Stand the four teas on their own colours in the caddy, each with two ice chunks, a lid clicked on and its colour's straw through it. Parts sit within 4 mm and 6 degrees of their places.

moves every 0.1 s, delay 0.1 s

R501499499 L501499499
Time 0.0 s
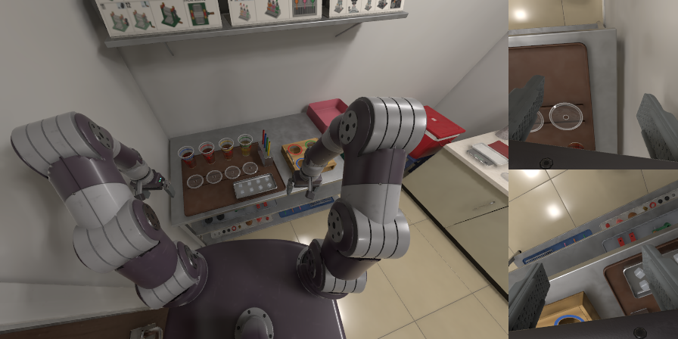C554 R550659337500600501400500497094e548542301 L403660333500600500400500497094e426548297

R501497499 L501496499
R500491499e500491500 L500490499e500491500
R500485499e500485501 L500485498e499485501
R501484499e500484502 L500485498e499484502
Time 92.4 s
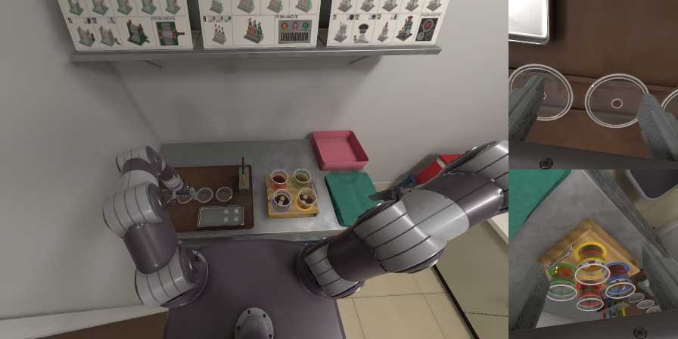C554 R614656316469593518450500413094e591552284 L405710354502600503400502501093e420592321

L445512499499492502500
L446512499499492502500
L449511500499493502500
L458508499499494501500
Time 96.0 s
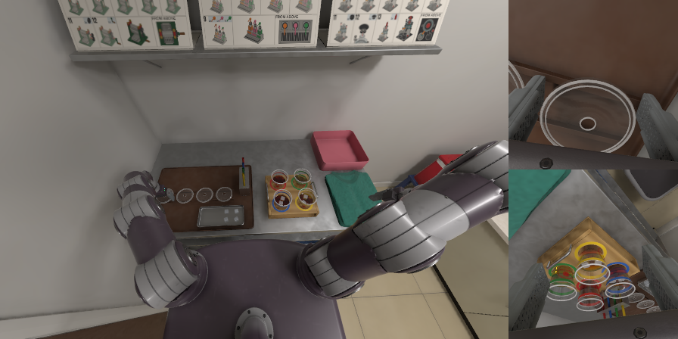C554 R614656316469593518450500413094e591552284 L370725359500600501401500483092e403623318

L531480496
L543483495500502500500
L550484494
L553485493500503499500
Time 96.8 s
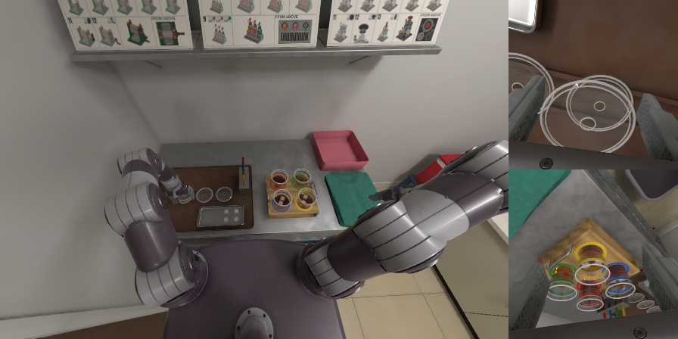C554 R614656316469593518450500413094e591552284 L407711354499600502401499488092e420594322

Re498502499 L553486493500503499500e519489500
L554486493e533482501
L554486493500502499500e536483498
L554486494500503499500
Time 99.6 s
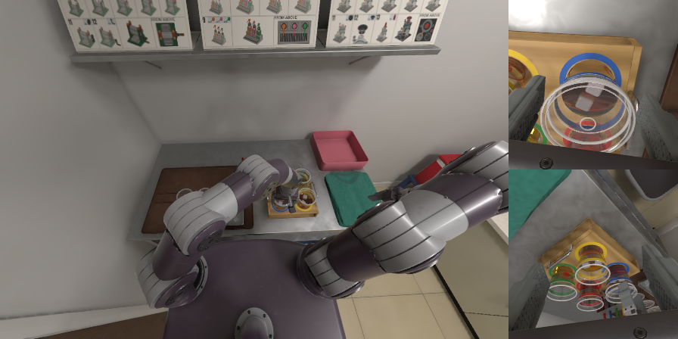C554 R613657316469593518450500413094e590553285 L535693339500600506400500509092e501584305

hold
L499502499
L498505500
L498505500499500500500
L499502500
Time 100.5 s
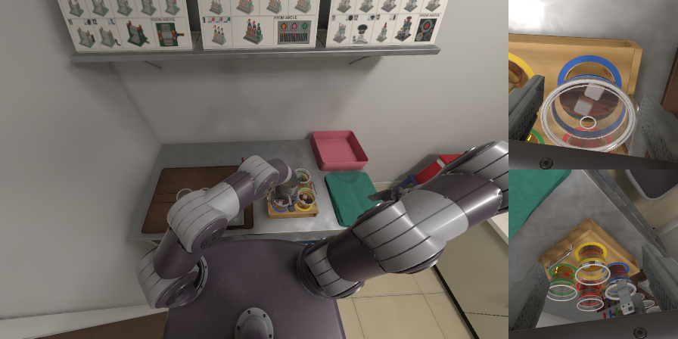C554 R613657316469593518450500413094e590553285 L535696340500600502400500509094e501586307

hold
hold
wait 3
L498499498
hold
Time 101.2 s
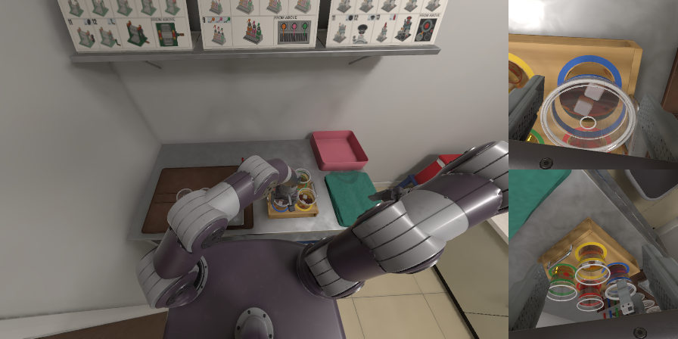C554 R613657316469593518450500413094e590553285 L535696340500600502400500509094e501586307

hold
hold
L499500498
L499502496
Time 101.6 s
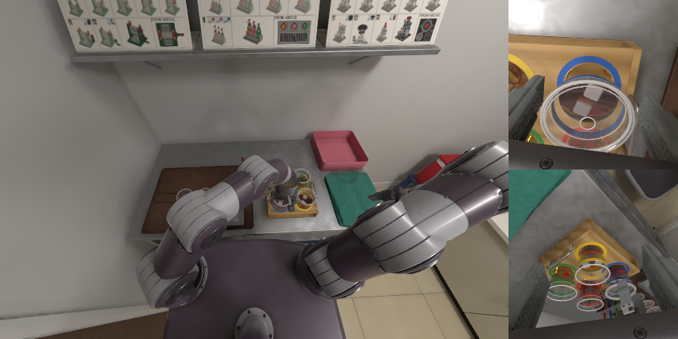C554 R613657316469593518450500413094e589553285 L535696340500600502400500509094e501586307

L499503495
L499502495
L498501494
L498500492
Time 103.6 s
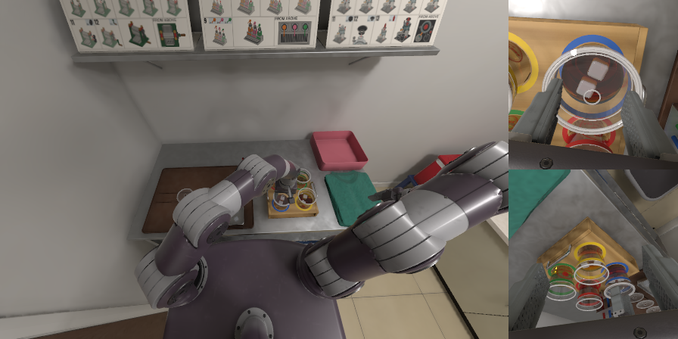C554 R614657317469593518450500413094e591553286 L536695348500600501400500509060e501590312

hold
hold
L498501499
L497490499
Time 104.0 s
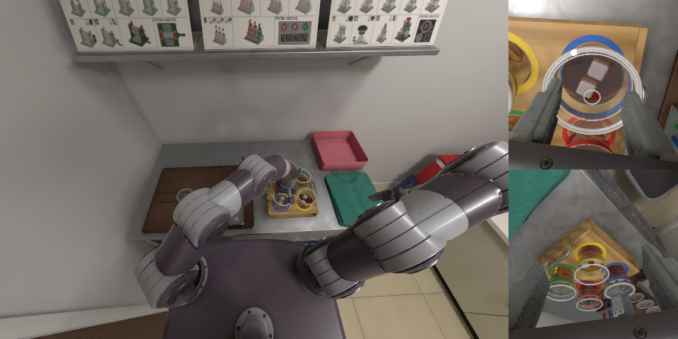C554 R614657316469593518450500413094e591553286 L536695348500600500400500509060e501590312

L489484500500499500500
L479484500
L464494500500498500500
L453502501500497500500
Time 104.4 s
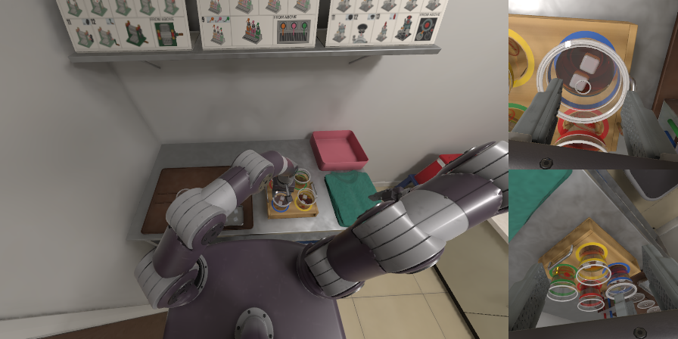C554 R613657316468593518450500413094e589552284 L531690347500600500400500508060e497584310

L447507502500497500500
L445508503500497500500
L444508503500497500500
L444508502500497501500
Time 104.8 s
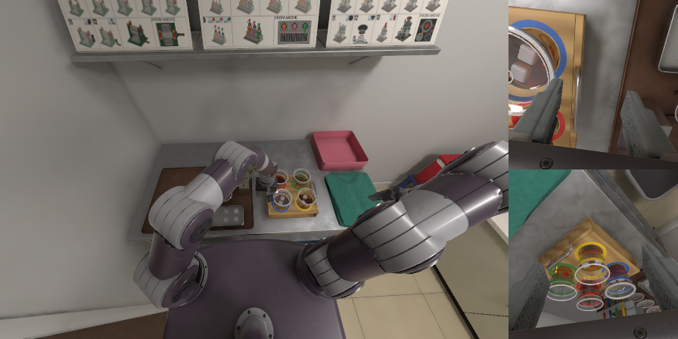C554 R614657316469593518450500413094e590553285 L511692349501600500400501504060e487579314

L443508501500497501500
L444508502500497501500
L443509503500497501500
L443510503500497501534
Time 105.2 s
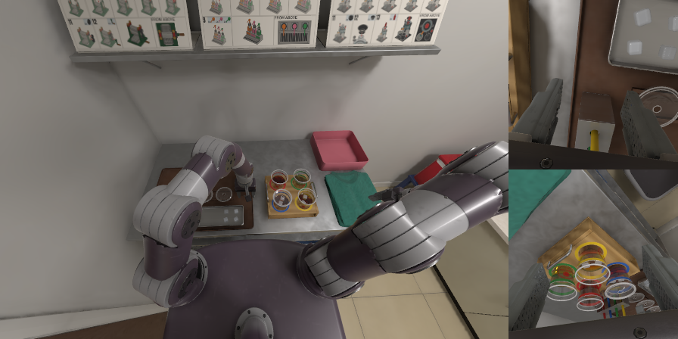C554 R614657316468593518450500413094e590553285 L487696350501600500400501500060e474578318

L444511503500497501500
L444511502500497501500
L444512502500497501500
L444513502500497501500
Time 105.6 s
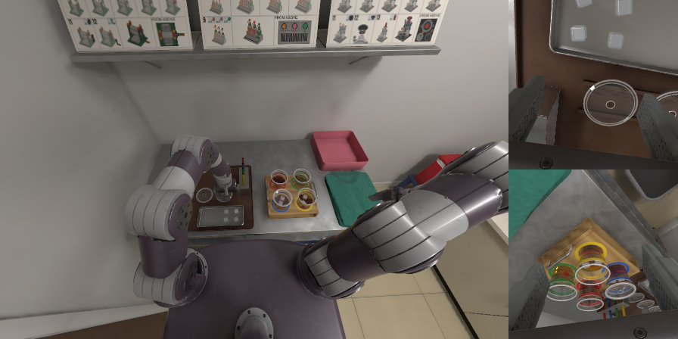C554 R614657316468593518450500413094e590553284 L464701352501600500400501495094e459581321

L444514503501497501500
L444514503501497501500
L444515503500497501500
L445515502500497501500
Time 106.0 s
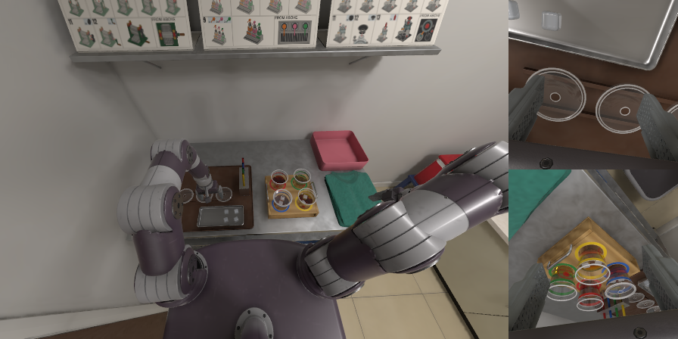C554 R614657316469593518450500413094e590553284 L441707353501600500400501491094e444586324

L445514503
L444514503501497501500
L445515502500497501500
L449514502500497501500
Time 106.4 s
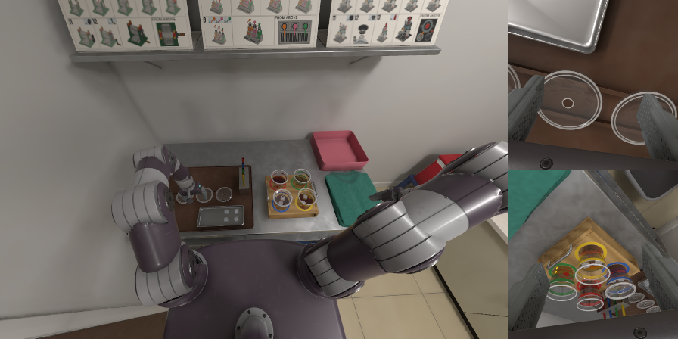C554 R614657316469593518450500413094e590553284 L418713355501600500401501487094e428594324

L458511502
L470507501501498502500
L483503501
hold
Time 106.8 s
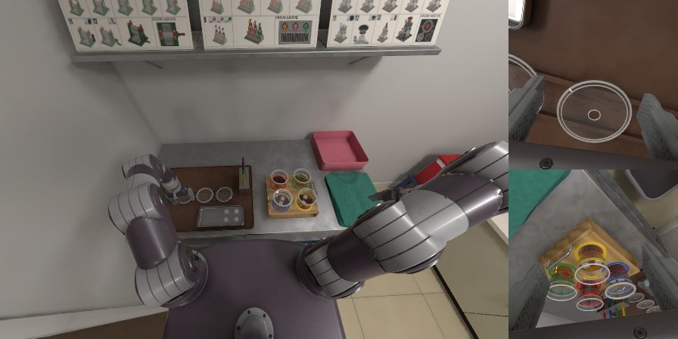C554 R614657316469593518450500413094e591553284 L401718355501600500401501483094e418602323

hold
hold
hold
hold
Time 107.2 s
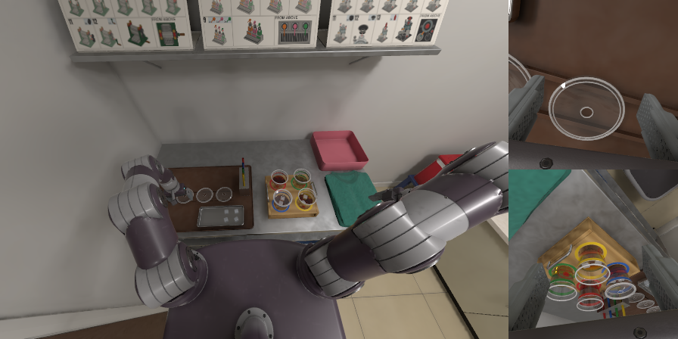C554 R614657316469593518450500413094e590553284 L399719356500600500401500483094e417603323

L500500499
hold
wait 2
L500510500
L500520501
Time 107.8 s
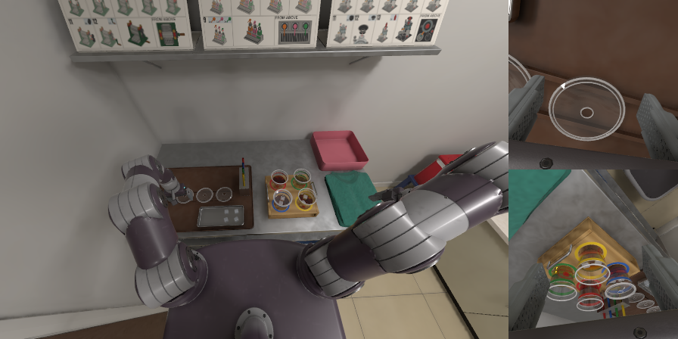C554 R614657316469593518450500413094e590553284 L400719356500600500401500483094e417603323

L500522502
L499518503500500500500
L499510506
L498502509
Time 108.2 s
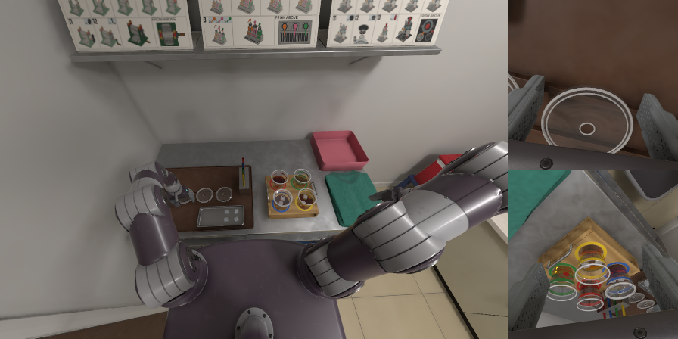C554 R614657316469593518450500413094e591553284 L400728357500600499401500483094e417611324

L499499506
hold
hold
L500499499500500500494
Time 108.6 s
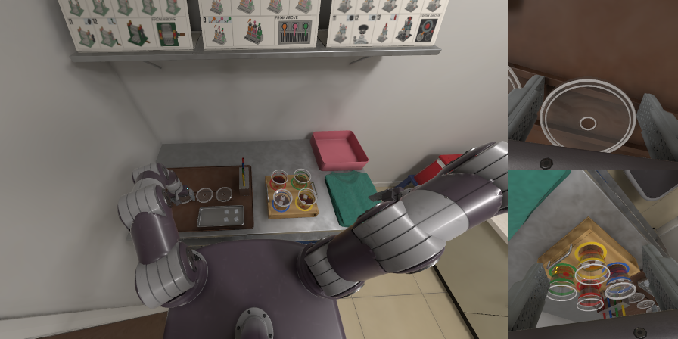C554 R614657316469593518450500413094e590553284 L399728360500600500401500483094e417614324

hold
hold
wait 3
L499489498
L500479496
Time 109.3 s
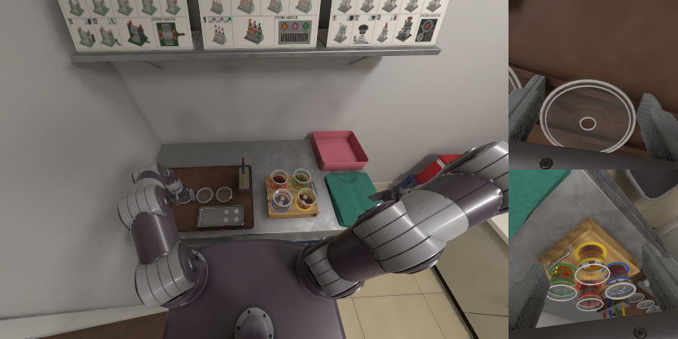C554 R614657316469593518450500413094e591553284 L399728360500600500401500483092e417614324

L503475487
L506475476
L509476466
L511478460
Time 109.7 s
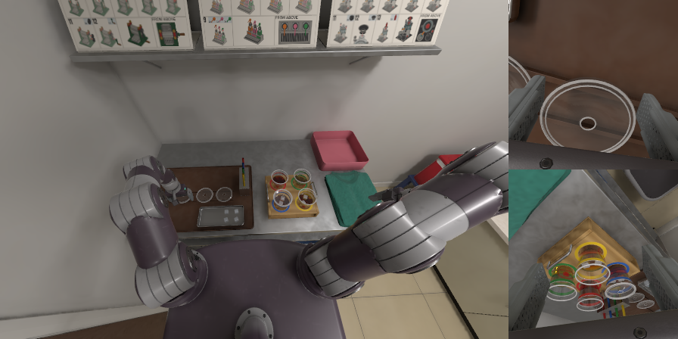C554 R614657316469593518450500413094e591553284 L401719354499600500401500483092e418602322

L511480459
L510482462e503475481
L508486470
L505489477
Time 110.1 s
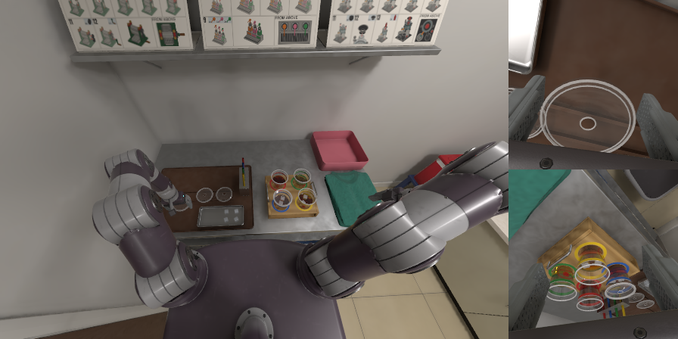C554 R614657316469593518450500413094e590553285 L405710339499600500401499483092e419588315

L503494487
hold
hold
hold
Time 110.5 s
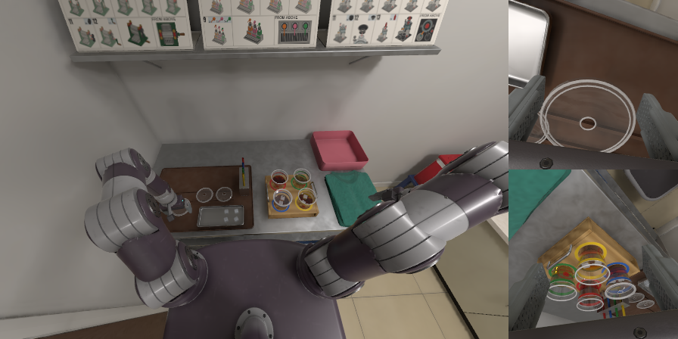C554 R614657316469593518450500413094e590553285 L407707333500600500401500483092e419584312

B500499500
B500493500
B500482500
B501469501
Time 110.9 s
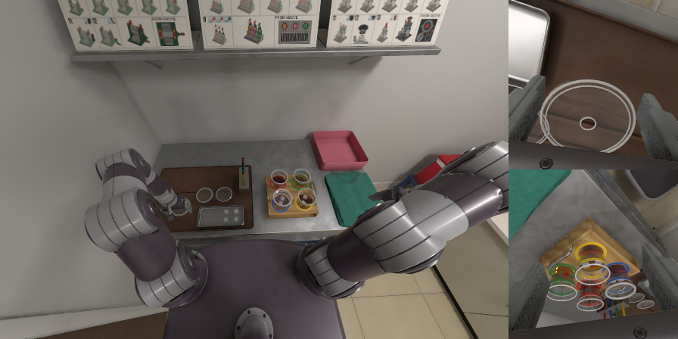C554 R614656316469593518450500413094e592553285 L407707333500600500401500483092e420584312

B501457501
B501448501
B501442501
B501439501
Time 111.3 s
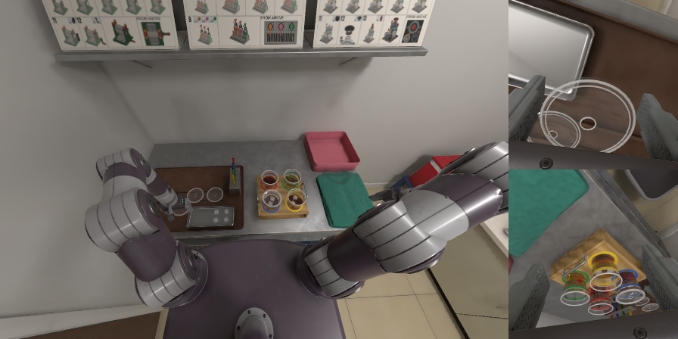C554 R615657316469593518450500413094e592553285 L408707333500600500401500483092e421584312

B501439501
B501444501
B501450501
L497500499 B501458501
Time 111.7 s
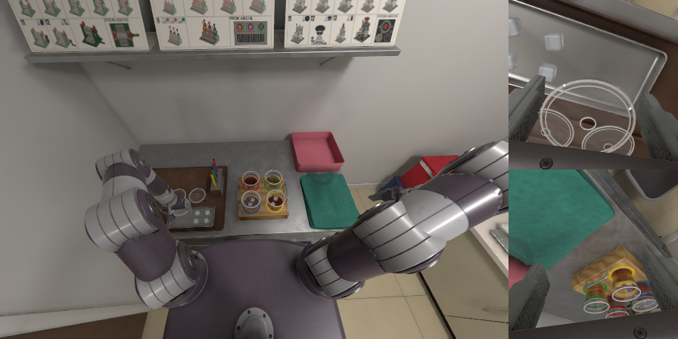C554 R614657316468593518450500413094e589553285 L406707333499600500401499483092e418584312

B501469501
B500482501
hold
hold
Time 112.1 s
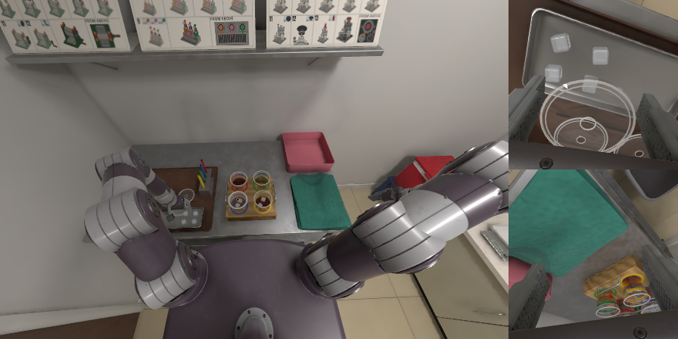C554 R613657316468593518450499413094e588552284 L405707332499600499401499483092e416584312

hold
hold
hold
hold
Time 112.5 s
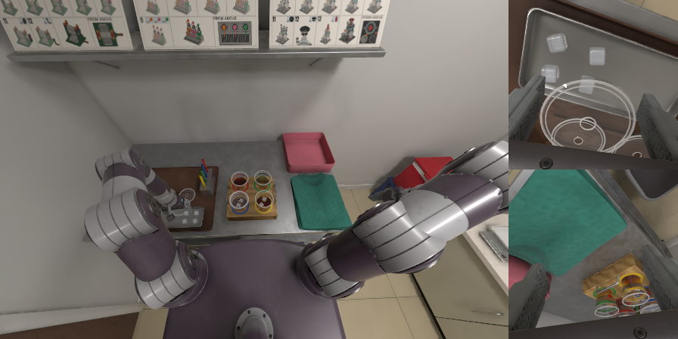C554 R614656316469593518450500413094e592553285 L407707333500600500401500483092e420584312

hold
hold
hold
L511496498500501500500
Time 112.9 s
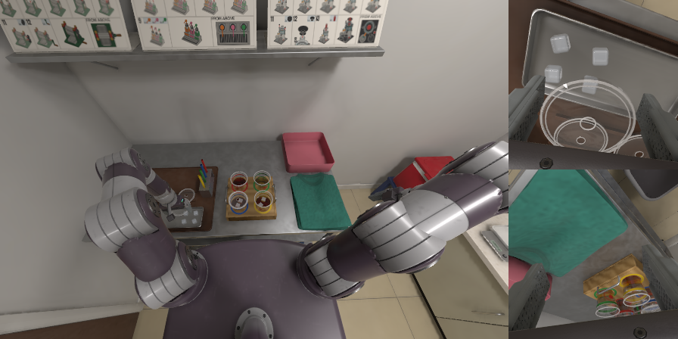C554 R614657316469593518450500413094e590553285 L406707333500600500401500483092e419584312

L525491498500502500500
L538486497501503500500
L546483496501503499500
L549482496501504499500
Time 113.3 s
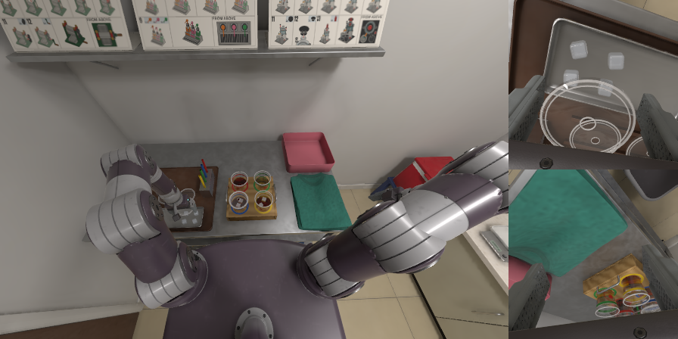C554 R614657316469593518450500413094e591553284 L416704332499600500401499485092e426580312

L551482496500504499500
L551483496500504499500
L551484497501504499500
L552485498501504498500
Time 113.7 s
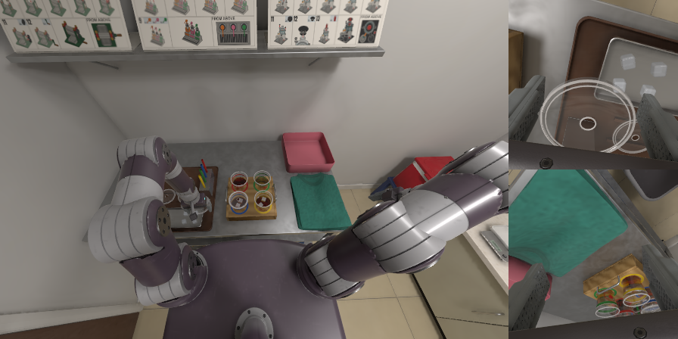C554 R614657316469593518450500413094e590553285 L437696331499600501400499491092e441572311

L554486499500504498500
L554488500500504499500
L553490502501504499500
L553493504501504498500
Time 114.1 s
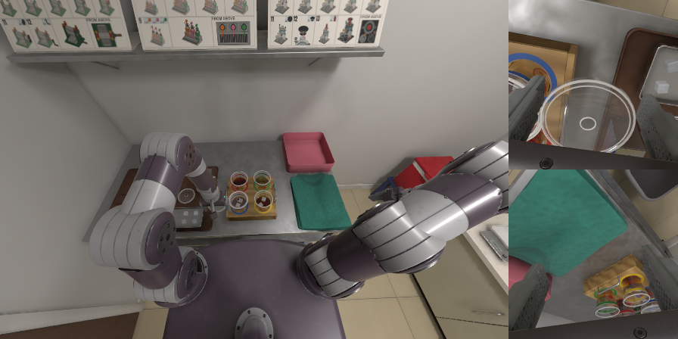C554 R614657316469593518450500413094e590553285 L459690331499600502400499497092e457566309

L554495506500504498500
L554497507500504499500
L554498508501504499500
L554499508501504498500
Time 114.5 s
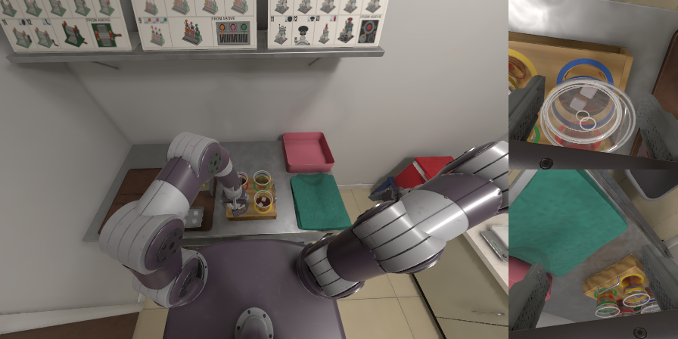C554 R614657316469593518450500413094e590553285 L481688333499600503400499502092e471567307

L552499508501504498500
L547501507501504499500
L540504506500503499500
L526510504
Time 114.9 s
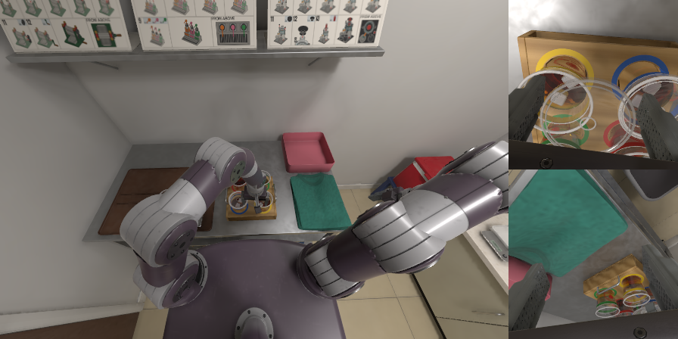C554 R614657316469593518450500413094e590553285 L503688337499600505400499508092e483571306

L513516502
L504512500501501499500
hold
hold
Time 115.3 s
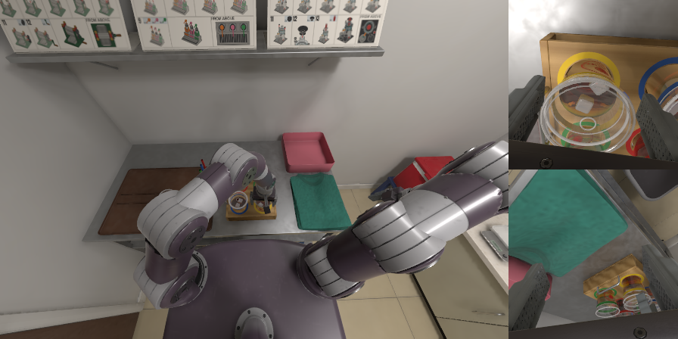C554 R614657316469593518450500413094e589552284 L510694338500600504400499510092e488576307

hold
hold
hold
L499501499
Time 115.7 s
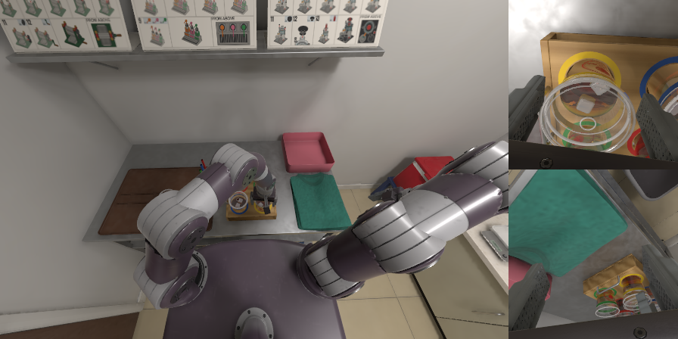C554 R614657316469593518450500413094e590553285 L511694338500600505401500510092e488576307

L500503498
L500503499
L499501500499500500500
L499500500498500500500
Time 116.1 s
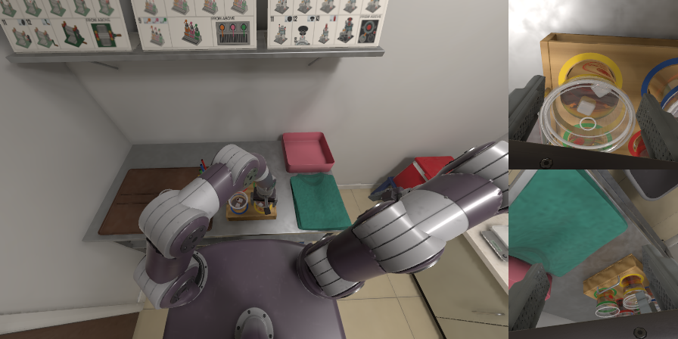C554 R614657316469593518450500413094e590553285 L511695338500600505401499510092e489577308

L499500499497500500510
L499500499
hold
hold
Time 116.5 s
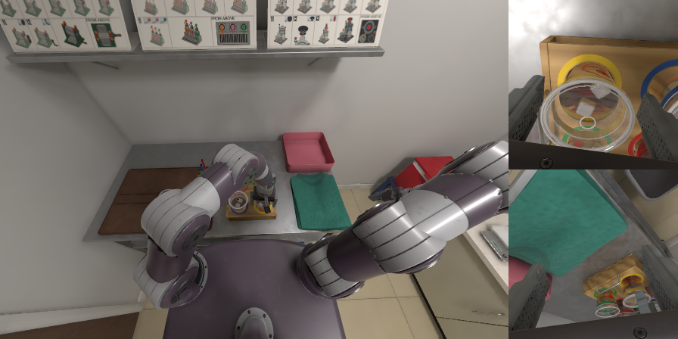C554 R614657316469593518450500413094e590553284 L511695338500600502400500510094e489578309

hold
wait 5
L498499499
hold
L499499499
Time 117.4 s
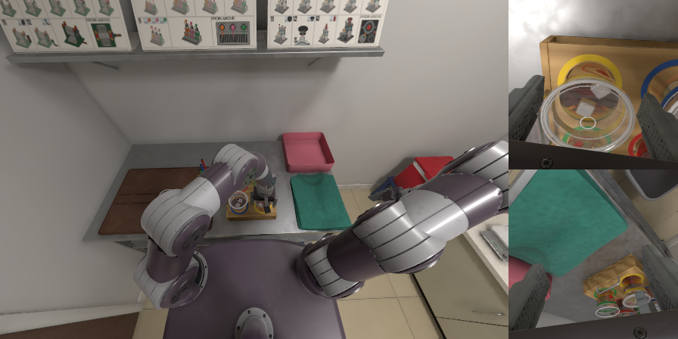C554 R614657316469593518450500413094e590553285 L511695338500600502400500510094e489578309

hold
hold
L499501498
L499502496
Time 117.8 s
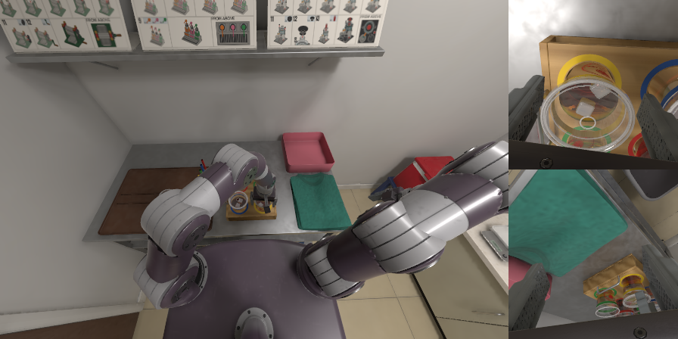C554 R614657316469593518450500413094e590553285 L511695338500600502400500510094e489578309

L499503495
L498502495
L498501493
L498500492
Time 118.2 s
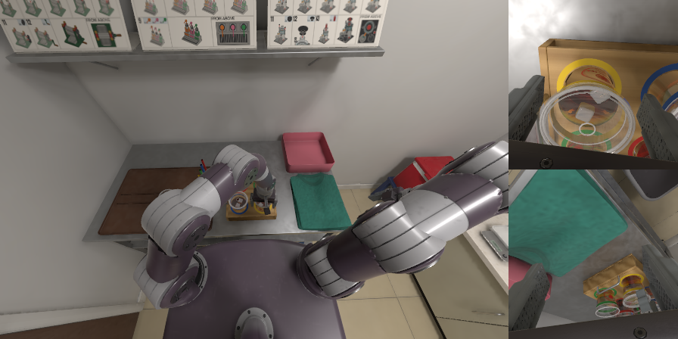C554 R614657316469593518450500413094e590553285 L511696337500600502400500510094e489578309

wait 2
L499499499
hold
L499498499
L499490500
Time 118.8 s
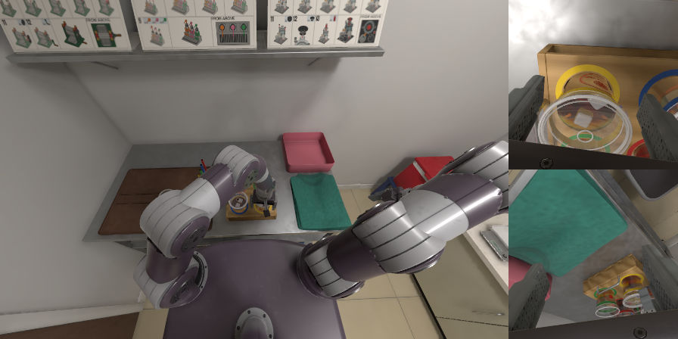C554 R614657316469593518450500413094e590553285 L510697335500600502400500510094e489578308

L500483501
L500485509499500500500
L500492518498500500466
L501499522
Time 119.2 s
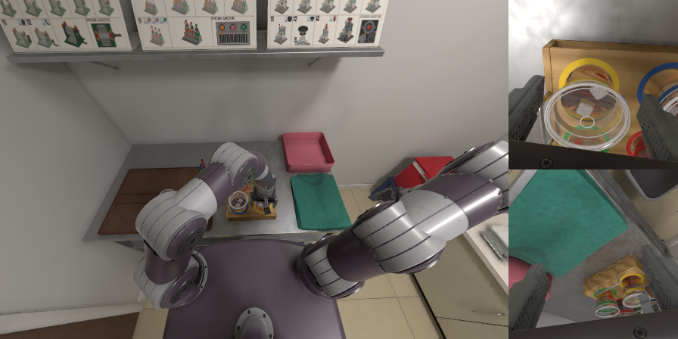C554 R614657316469593518450500413094e590553285 L511692337500600501401500510094e488575308

L501503521
L500508513
L499511504
L499512500
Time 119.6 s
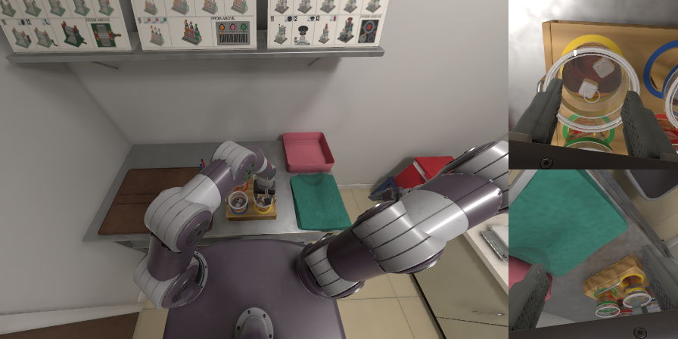C554 R614657316469593518450500413094e590553284 L511693345500600499400500510060e488579312

L499513498
hold
hold
hold
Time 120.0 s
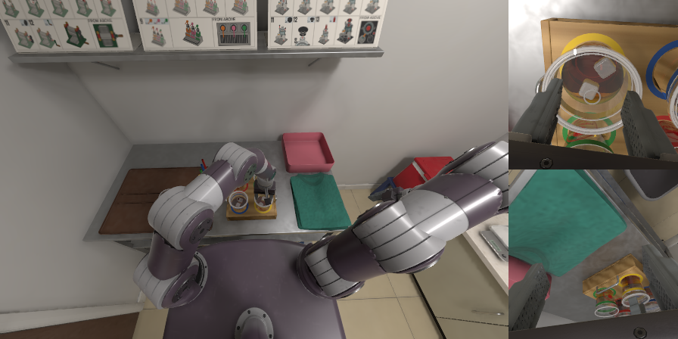C554 R614657317469593518450500413094e590553286 L512695347500600501400500510060e489581314

hold
hold
L498500499
L497489498
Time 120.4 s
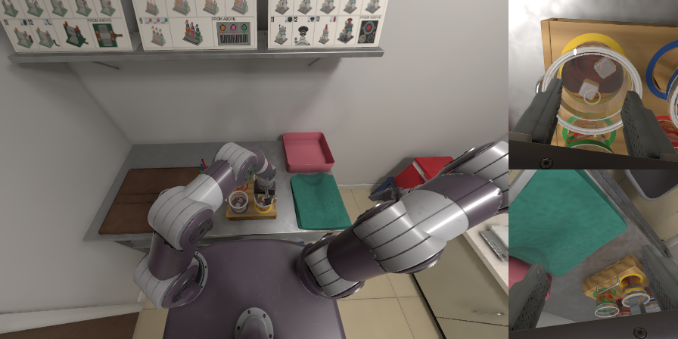C554 R614657316469593518450500413094e590553286 L512694347500600500400500510060e489581314

L490482498500499500500
L480481496500498500500
L465488492500496500500
L454495490500495500500
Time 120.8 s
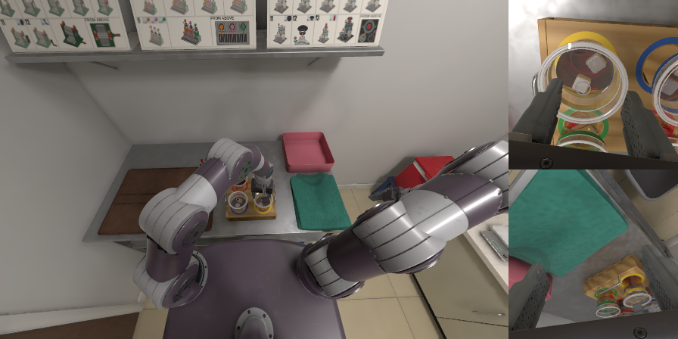C554 R613657316468593518450500413094e589552284 L507689345500600500400500509060e484575311

L448498490500495500500
L446499490500494500500
L445499490500494501500
L445499490499494501500
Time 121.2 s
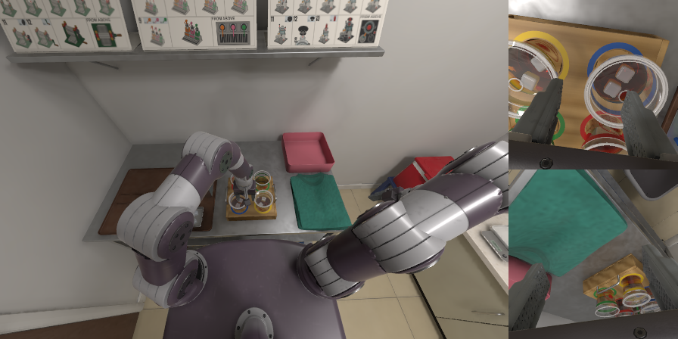C554 R614657316468593518450500413094e590553285 L487688341501600500400501501060e473569311

L446502490499494501500
L445505490500494501472
Re500499500 L445509490500494501500e468504499
L446512489500494501500
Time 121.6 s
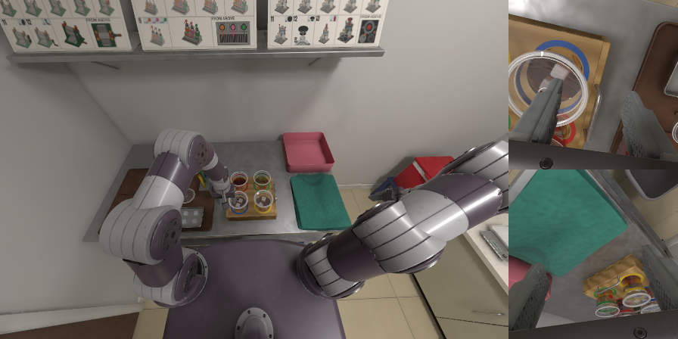C554 R614657316468593518450500413094e590553285 L465688338501600500400501492055e459567311

L447515490500495501500
L448518490500495501500
L449521490500495502500
L450522491500495502500
